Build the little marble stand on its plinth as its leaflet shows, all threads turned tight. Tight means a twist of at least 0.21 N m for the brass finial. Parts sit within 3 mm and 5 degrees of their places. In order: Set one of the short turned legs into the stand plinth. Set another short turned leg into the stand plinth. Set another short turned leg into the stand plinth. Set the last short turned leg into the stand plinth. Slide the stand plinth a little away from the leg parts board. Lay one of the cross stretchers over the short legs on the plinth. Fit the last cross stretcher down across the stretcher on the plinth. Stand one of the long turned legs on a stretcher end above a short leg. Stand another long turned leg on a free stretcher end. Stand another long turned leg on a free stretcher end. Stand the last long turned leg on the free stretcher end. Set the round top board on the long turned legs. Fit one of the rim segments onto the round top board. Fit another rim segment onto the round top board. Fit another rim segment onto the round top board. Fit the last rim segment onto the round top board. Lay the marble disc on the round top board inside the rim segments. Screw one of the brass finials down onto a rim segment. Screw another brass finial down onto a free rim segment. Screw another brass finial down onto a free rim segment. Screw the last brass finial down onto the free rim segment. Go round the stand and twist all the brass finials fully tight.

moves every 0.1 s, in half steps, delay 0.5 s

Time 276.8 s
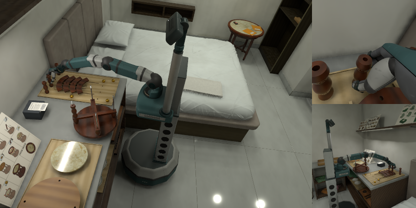C545 R320801594466588467431500573031t515522625i524568626m506568626e442730571

Rt501511498i499494499
hold
hold
R500490500
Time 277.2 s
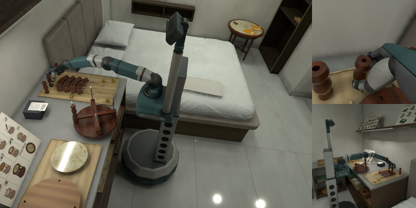C545 R320801594466588467431500573028t515523624i524567625m506567625e442730571

R500478500
R502456500
R507436495500498500500
R523426477
R542426456500494500500
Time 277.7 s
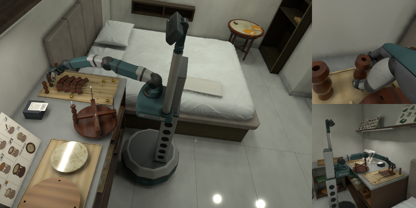C545 R320801594466588467431500573027t515524624i524567626m506567625e442730571

R560440439500492500500
R571454430500492500500
R572464424500490498500
R574464421500490498500
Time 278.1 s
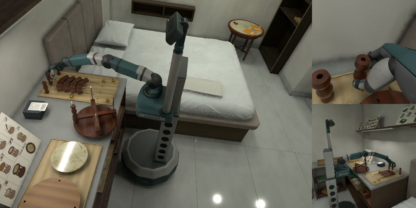C545 R321791593466588468431500573027t515524624i524567626m506566625e444719570

R574466421500490498500
R574466421500490498500
R572466420500488498500
R572464420500488498500
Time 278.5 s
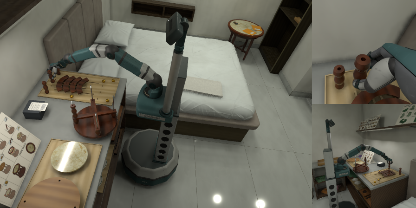C545 R334779581467588466428499569027t515524624i524567626m506566625e454696564

R572464420500488498500
R572464420500488498500
R574466419500486498500
R574466419500486498500
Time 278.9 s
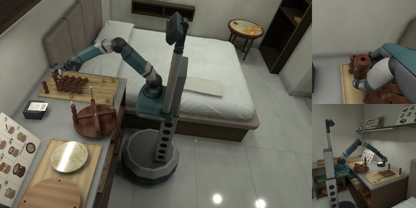C545 R351771563470588464422499563027t515524624i524567626m506566625e466681557

R572464420500486498500
R572464418500484498500
R572464418500484498500
R574464417500484498500
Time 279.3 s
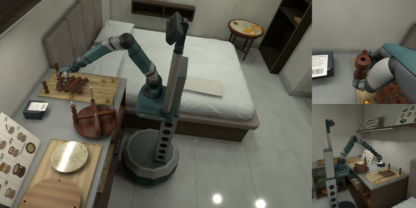C545 R365764550473588462418499557027t515524624i524567626m506566625e480670552

R574464417500482498500
R572466418500482498500
R572464418500480498500
R574464417500480498500
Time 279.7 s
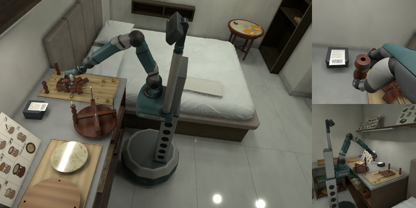C545 R382756532478588459412499547027t515524624i524567626m506566625e495664548

R573464415500478500500
R573464415498478500500
R573464415498478498500
R574464417500476498500
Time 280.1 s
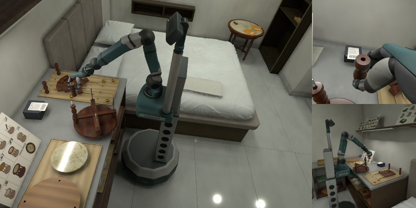C545 R396750518483588457407500537027t515524624i524567626m506566625e509660547

R573462415500474498500
R573464415500474498500
R572466420498476498500
R566470424498476500500
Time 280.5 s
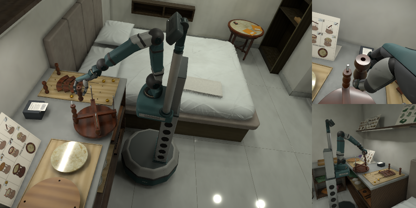C545 R411743503489588454403499522027t515524624i524567626m506566625e522659549

R554492438500480500500
R538514454500486498500
R522524471
R510522486
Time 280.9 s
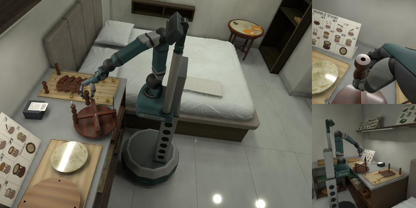C545 R426735487497589454400500505027t515524624i524567626m506566625e529659553

hold
R502504498
hold
R500500498500500500500
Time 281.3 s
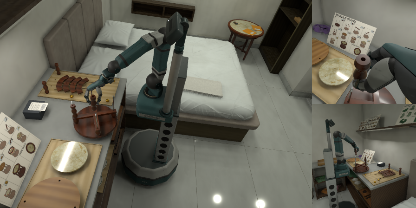C545 R436735477503589454400500493027t515524624i524567626m506566625e530659554

hold
R500502498
R502504498500498500500
R502504498
